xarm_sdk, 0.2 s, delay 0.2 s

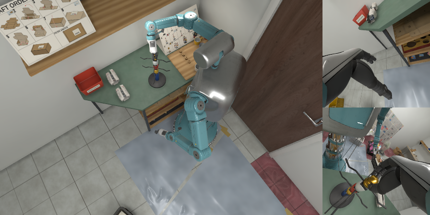R 473 -68 1166, 1 -1 -100, -50 86 -1, 24, tips 15 26 124, 24 65 126, 6 66 126. L 189 360 801, 0 0 -100, -100 0 0, 96, tips 15 12 123, 21 -106 124, 4 -106 125. Base. Camera -52 740 2586, 19 -31 -93, -89 -46 -3
right.set_servo_cartesian([472.6, -68.3, 1165.7, -179.4, 0.2, -149.7])
right.set_gripper_position(216)
right.move_thumb(15.0, 26.3, 124.2)
right.move_index(23.9, 65.3, 125.6)
right.move_middle(6.0, 66.2, 125.6)
left.set_servo_cartesian([188.7, 359.5, 800.5, 179.9, 0.0, -90.0])
left.set_gripper_position(850)
left.move_thumb(15.2, 12.0, 123.1)
left.move_index(21.2, -105.7, 124.2)
left.move_middle(4.1, -106.2, 125.3)
base.move(0.0, 0.0, 0.0)

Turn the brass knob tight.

right.set_servo_cartesian([473.7, -69.2, 1165.5, -179.8, 0.4, -197.8])
right.set_gripper_position(84)
right.move_thumb(16.1, 40.5, 120.4)
right.move_index(22.5, 57.6, 123.0)
right.move_middle(5.7, 56.7, 121.9)
left.set_servo_cartesian([188.9, 359.8, 800.4, 179.9, 0.0, -90.0])
left.move_index(21.2, -105.6, 124.3)
left.move_middle(4.1, -106.1, 125.3)
base.move(0.1, -0.1, 0.0)
